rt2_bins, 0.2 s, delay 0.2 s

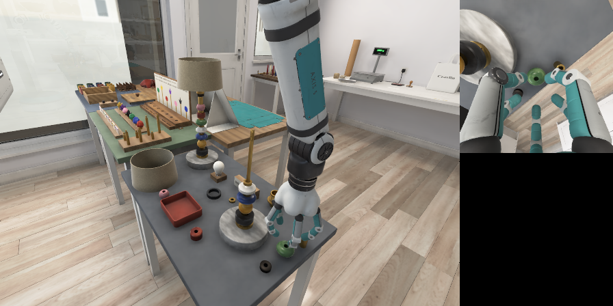R 617 -65 87, 0 0 -100, -12 -99 0, 58, tips 0 -38 146, 35 -11 146, 22 30 147, -22 30 147, -35 -11 146. Base. Camera 241 -292 528, 53 71 -48, 81 -58 4

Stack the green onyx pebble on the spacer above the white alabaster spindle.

0 127 128 124 128 128 128 160 128 128 128 128 128 128 128 128 128 128 128 128 128 128 128 128 128 128
